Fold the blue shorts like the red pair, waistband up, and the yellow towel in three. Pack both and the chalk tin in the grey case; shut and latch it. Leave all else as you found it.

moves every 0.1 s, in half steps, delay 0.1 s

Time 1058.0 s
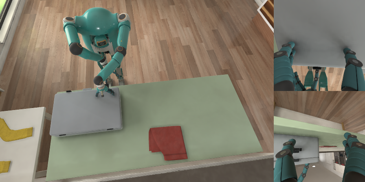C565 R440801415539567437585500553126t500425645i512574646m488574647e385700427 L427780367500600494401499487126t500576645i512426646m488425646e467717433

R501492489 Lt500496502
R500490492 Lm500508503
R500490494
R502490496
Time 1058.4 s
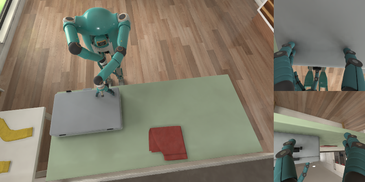C565 R440800414539567437585500553126t500425645i512574646m488574647e384699426 L427780367500600494401499487126t500576645i512426646m488425646e467717433

R500490497 Lt500496502
R500490497e503484503 L500526500i500501501m500508503
R500490497 Lt500495502m500509503
R500490497
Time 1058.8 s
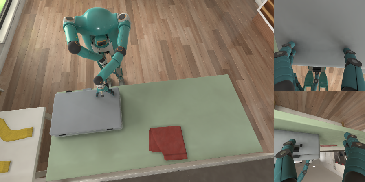C565 R441797413539567437585500553126t500425645i512574646m488574647e384696427 L427780367500600494401499487126t500576645i512426646m488425646e467717433

R499490496t500499501
R499490496
R500488494 Li500501500
R500488494 Lm500510503
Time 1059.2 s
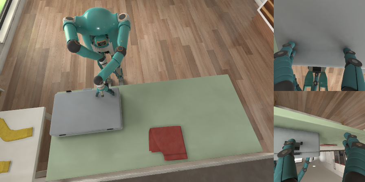C565 R440795413539567437585500553126t500424646i512574646m488574647e383694427 L427780367500600494401499487126t500576645i512426647m488425646e467717433

R500490494
R500492494 Lt500494502
R500490494t500501499
R499490493
